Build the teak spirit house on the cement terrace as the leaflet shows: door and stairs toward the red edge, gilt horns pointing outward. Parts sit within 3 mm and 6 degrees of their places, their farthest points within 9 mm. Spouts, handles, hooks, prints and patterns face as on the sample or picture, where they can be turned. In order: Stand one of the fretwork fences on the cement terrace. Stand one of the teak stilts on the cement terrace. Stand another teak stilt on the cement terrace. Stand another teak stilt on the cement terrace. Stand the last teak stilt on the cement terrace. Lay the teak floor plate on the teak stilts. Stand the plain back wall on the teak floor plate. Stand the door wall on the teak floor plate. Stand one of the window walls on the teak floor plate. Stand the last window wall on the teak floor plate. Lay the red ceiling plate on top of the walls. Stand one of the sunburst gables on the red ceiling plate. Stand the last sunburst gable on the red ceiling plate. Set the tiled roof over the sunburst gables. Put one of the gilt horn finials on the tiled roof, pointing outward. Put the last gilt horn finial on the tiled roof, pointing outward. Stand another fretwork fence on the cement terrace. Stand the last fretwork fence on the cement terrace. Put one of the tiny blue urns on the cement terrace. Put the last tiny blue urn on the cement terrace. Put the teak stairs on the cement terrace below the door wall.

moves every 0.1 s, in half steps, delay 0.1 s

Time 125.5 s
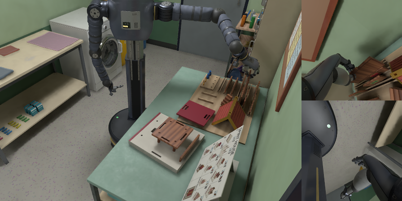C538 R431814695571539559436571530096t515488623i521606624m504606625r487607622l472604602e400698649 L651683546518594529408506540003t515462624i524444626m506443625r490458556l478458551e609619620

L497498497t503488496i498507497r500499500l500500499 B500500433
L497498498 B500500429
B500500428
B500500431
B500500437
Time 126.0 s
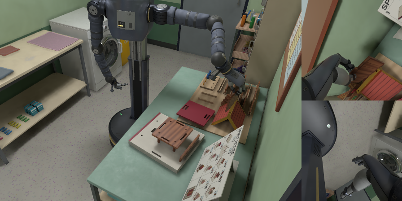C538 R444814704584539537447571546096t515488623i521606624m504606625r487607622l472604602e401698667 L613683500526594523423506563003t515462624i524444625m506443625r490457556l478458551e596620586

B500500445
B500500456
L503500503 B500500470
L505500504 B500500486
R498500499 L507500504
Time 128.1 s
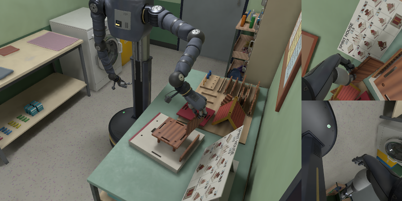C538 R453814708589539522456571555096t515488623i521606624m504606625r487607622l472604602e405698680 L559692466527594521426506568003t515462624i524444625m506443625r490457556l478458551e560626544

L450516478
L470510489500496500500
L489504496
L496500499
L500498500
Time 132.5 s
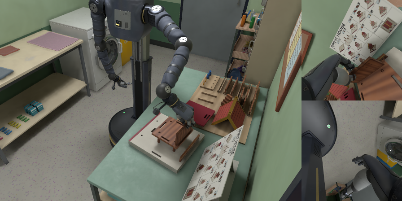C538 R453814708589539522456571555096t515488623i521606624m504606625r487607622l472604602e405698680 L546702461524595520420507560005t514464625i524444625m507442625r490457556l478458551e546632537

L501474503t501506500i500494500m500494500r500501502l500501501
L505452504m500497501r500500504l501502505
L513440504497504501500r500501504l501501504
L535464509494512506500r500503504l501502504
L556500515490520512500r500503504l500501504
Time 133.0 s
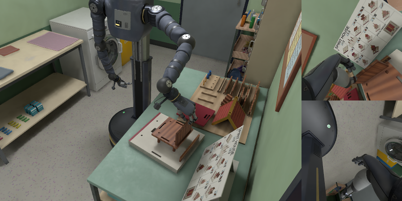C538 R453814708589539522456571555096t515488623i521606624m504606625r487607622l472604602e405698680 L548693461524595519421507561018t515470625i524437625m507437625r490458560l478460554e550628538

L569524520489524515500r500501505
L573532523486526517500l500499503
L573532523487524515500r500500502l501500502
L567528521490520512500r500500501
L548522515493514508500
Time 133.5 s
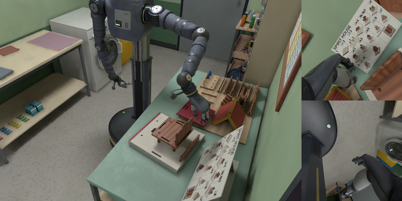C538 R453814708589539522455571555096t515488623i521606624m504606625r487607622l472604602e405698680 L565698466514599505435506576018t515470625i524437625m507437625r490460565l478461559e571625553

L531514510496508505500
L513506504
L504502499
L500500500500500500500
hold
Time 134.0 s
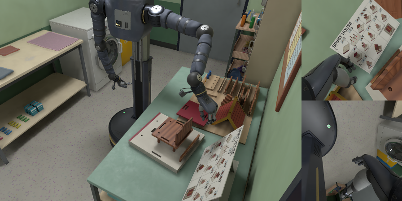C538 R453814708589539522456571555096t515488623i521606624m504606625r487607622l472604602e405698680 L572702468510600501440505580018t515470625i524437625m507437625r490460566l479461560e576624559

B500500501
B500500508
B500500521
L504500501 B500500536
R500500500 B500500549
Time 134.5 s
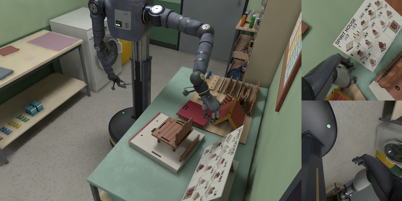C538 R451814708589539525454571553096t515488623i521606624m504606625r487607622l472604602e405698678 L577702471510599501438505578018t515470625i524437625m507437625r490460566l479461560e579624562

L506500502 B500500559
B500500566
R498500499 L501500503 B500500570
B500500572
B500500570
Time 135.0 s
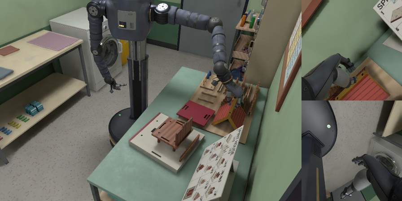C538 R438814700580539546442571540096t515488623i521606624m504606625r487607622l472604602e400698663 L621702504509600503420505560018t515470625i524437625m507437625r490460566l479461560e597624589

B500500565
B500500557
L498498499 B500500547
L497498497 B500500534
B500500519
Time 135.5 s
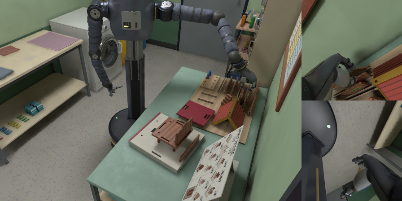C538 R429814692568539563435571526096t515488623i521606624m504606625r487607622l472604602e400698646 L650702540508600505409505542018t515470625i524437625m507437625r490460566l479461560e609623620

R501500501 L496500496
L496500496
L497498497500500500500
L500498500
L501500501
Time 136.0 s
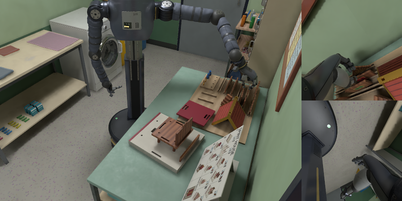C538 R428814691566539564434571525096t515488623i521606624m504606625r487607622l472604602e401698643 L651702543508600505408505540018t515470625i524437625m507437625r490460566l479461560e610624624

hold
hold
L505508506499502501500
L512520513496506501500
L522536523493510501500
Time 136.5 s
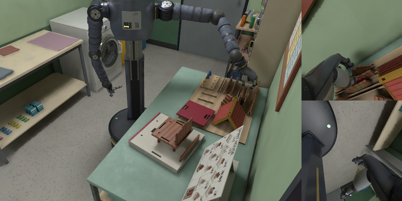C538 R428814691566539564434571525096t515488623i521606624m504606625r487607622l472604602e401698643 L652703544508600504409505541018t515470625i524437625m507437625r490460566l479461560e610624624

L527546529490512504500
L526538525491510502500
L518524516494506503500
L507512507
hold
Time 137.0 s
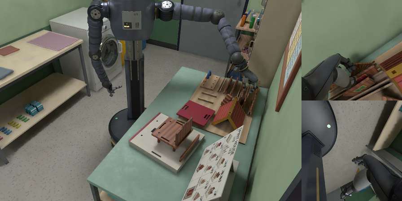C538 R428814691566539564434571525096t515488623i521606624m504606625r487607622l472604602e401698643 L658712549505600497412506548018t515470625i524437625m507437625r490460566l479461560e610624628

hold
hold
L501510499500502500500
L503522497
L501528499
L500528500
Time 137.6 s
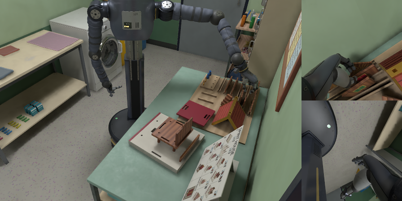C538 R428814691566539564434571525096t515488623i521606624m504606625r487607622l472604602e401698643 L658714549505600497413506549018t515470625i524437625m507437625r490460566l479461560e610625626

L500522500
L500516500
hold
L500502500
hold
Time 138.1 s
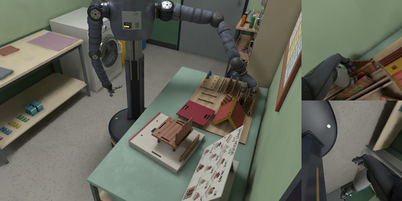C538 R428814691566539564434571525096t515488623i521606624m504606625r487607622l472604602e401698643 L658720549505600497413506549018t515470625i524437625m507437625r490460566l479461560e609628624

hold
Lt500498500m500501500
Lt500494500i500505500m500505500
hold
Lt500494500i500505500m500505500
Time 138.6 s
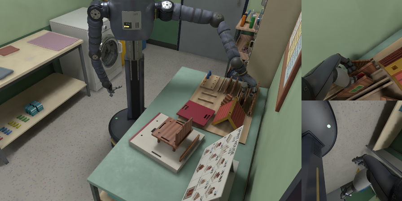C538 R428814691566539564434571525096t515488623i521606624m504606625r487607622l472604602e401698643 L659720549505600497413506548017t515469625i524437625m507438625r490460566l479461560e609628624

Lt500494500i500505500m500505500
Lt500494500i500505500m500505500
Lt500499500m500501500
Lt501493497i499502499m499503498
Lt501489496i499503498m499504497r500500498l500499498
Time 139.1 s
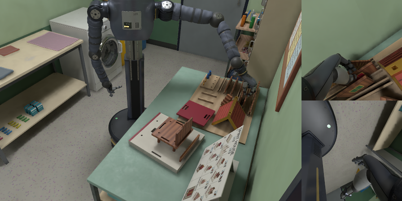C538 R428814691566539564434571525096t515488623i521606624m504606625r487607622l472604602e401698643 L659720549505600497413506548005t515464626i524444626m507444626r490460566l479461560e609627624

Lt502485495i498504498m499506497r500500497l501500497
Li499505498l501500497
Li499506498r500500497l501500497
Lt501488496r500500497
Ll500500498
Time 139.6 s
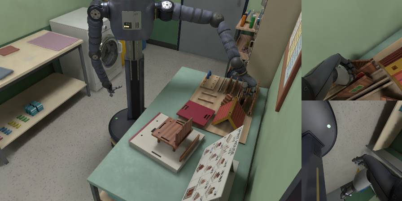C538 R428814691566539564434571525096t515488623i521606624m504606625r487607622l472604602e401698643 L659720549505600497413506549003t515462625i524443625m506444626r490460563l479461556e609628624

Lr500500497l500500498
L500490500
L500476500r500499497l500499498
L500452500
L497424500
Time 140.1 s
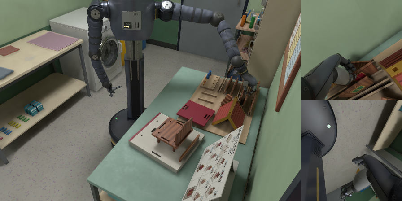C538 R428814691566539564434571525096t515488623i521606624m504606625r487607622l472604602e401698643 L659717549505600497413506549003t515462625i524444625m506444626r491460558l479460553e609627625

L499404501r499499499l500499499
L499396501500502503500
L490398495
L475404488500504500500r500499499l500499499
L450424475
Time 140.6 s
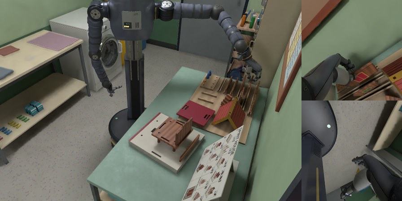C538 R428814691566539564434571525096t515488623i521606624m504606625r487607622l472604602e401698643 L658693549504600497413505549003t515462625i524444625m506444626r490459557l478459552e611619635

L426450465500504500500
L411474454
L406492451500502500500
L406500451500502500500
L404502452
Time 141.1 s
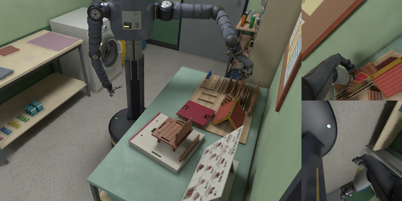C538 R428814691566539564434571525096t515488623i521606624m504606625r487607622l472604602e401698643 L635681538505600497415506552003t515462625i524444625m506444626r490458556l478458551e611619633

L404500452500504500500
L404500452e494508443
L404500452
L404498452500502500500
L404502455501504501500
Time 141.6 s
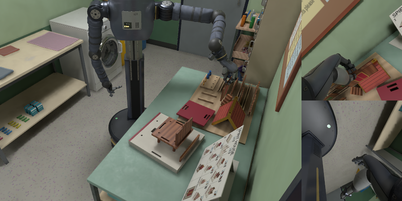C538 R428814691566539564434571525096t515488623i521606624m504606625r487607622l472604602e401698643 L609681525505600496416506554003t515462625i524444625m506444626r490458556l478458551e609622619

L406500454
L406500454500502500500
L404502452500504500500
L404504452
L406506454500502500500
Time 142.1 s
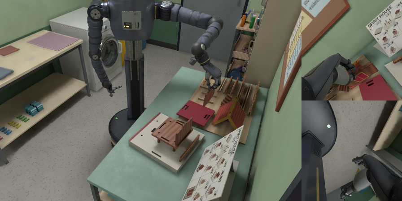C538 R428814691566539564434571525096t515488623i521606624m504606625r487607622l472604602e401698643 L583681512505600497418506557003t515462625i524444625m506444626r490458556l478458551e601626600

L406510454500502500500
L406514454500504500500
L406516454
L407518455500502500500
L407520455
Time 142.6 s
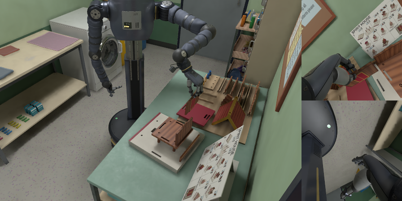C538 R428814691566539564434571525096t515488623i521606624m504606625r487607622l472604602e401698643 L557685499505600497419506558003t515462625i524444625m506444626r490458556l478458551e587631580

L407520455499502499500
L407520455499504499500
L407520455
L411520457500502500500
L415518458500504500500
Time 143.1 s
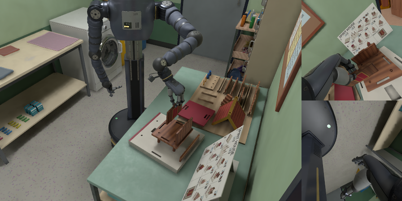C538 R428814691566539564434571525096t515488623i521606624m504606625r487607622l472604602e401698643 L532691486505600497420506560003t515462625i524444625m506444626r490458556l478458551e565635565

L431514466
L453508478
L478504491
L494500497
hold
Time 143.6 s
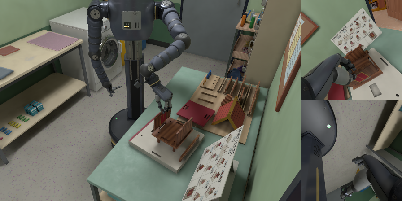C538 R428814691566539564434571525096t515488623i521606624m504606625r487607622l472604602e401698643 L518694480506600497421506561003t515462625i524444625m506444626r490458556l478458551e547636559

hold
L500500500
L500506500
L500512500
L500516500499502499500
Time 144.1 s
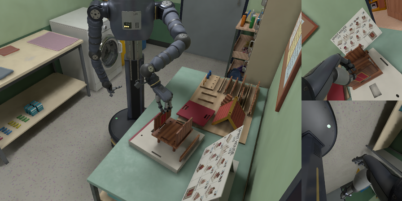C538 R428814691566539564434571525096t515488623i521606624m504606625r487607622l472604602e401698643 L518695479505600496421506561003t515462625i524444625m506444626r490458556l478458551e547636559

L500516500t500488496i498507498r500499499
L500514500500500500500
L500508500
L500504500
hold
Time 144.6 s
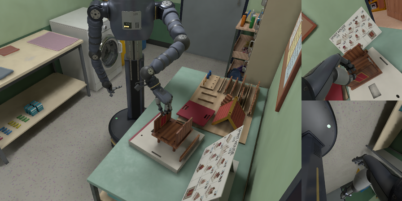C538 R428814691566539564434571525096t515488623i521606624m504606625r487607622l472604602e401698643 L518698479506600496422507562003t514462625i523444626m506444626r490457556l478458551e546638559

hold
L500508500
L500514503500498500500
L500518503499498499500
L501520501
hold
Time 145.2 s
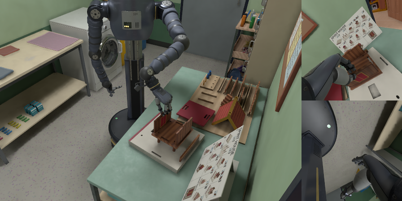C538 R428814691566539564434571525096t515488623i521606624m504606625r487607622l472604602e401698643 L518699479506600495421508561003t514462625i523444626m506444625r490457556l478458551e546639559

L500516500
L500516500
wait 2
Lt502486495i499507497m500507497
Lt502483494i498509496m500509496
L503516500
L503520500
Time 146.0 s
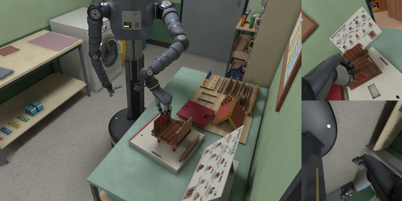C538 R428814691566539564434571525096t515488623i521606624m504606625r487607622l472604602e401698643 L518699480507600495421508561003t514462624i524444625m507444625r490457556l478458551e545639559

L501522501
L500522500
L501520499
hold
L501514501
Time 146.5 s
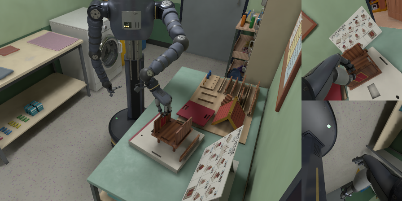C538 R428814692566539564434571525096t515488623i521606624m504606625r487607622l472604602e401698643 L518700479507600494421509561002t514462624i523444625m507444625r490457556l478458551e545639559

L501510501
L503510500
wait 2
L501508501t502487496i499507498m499506498
L501506501t501496499i500502499m500502499
Lt500501500i500499500m500499500
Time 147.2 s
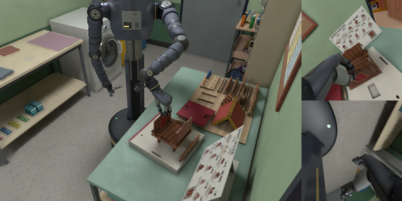C538 R428814691566539564434571525096t515488623i521606624m504606625r487607622l472604602e401698643 L518700479506600495421508561003t514462624i523444625m507444625r490457556l478458551e545639559

L500502500500500500500t500502500i500498500m500498500
L500488500t500503500i500497500m500497500
L504470502t500504500i500496500m500496500
L519452515501500499500t501510500i500491500m500491500r500502504l500502504
L540450531504498499500r500501503l500501503
